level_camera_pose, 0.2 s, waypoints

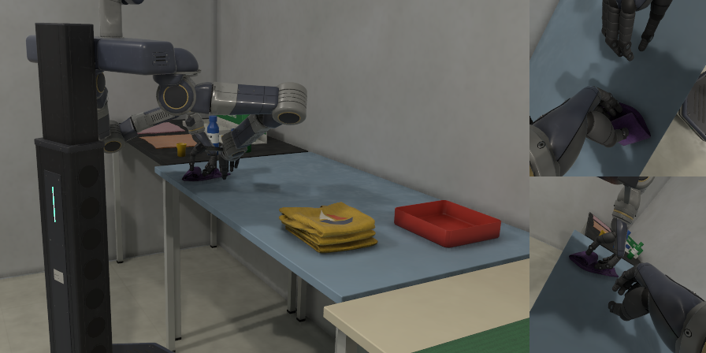R -129 509 2008, -6 91 42, -13 -42 90, 20, tips 15 30 125, 21 64 125, 4 65 125, -13 65 122, -28 67 109. L -226 529 2116, -35 94 -1, -94 -35 -2, 33, tips 15 -23 125, 21 -71 125, 4 -71 126, -12 -68 121, -28 -70 110. Base. Camera 564, 1 25 97, 100 -2 0
R468627752494591542487458590020t500500500i500500500m500500500r500500500l500500500 L443632779465594499406465498033t500500500i500500500m500500500r500500500l500500500 B500500500

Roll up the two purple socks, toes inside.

Rr500500499 L445632779475597499403475497035i500499500m500499500r499495501l501496499
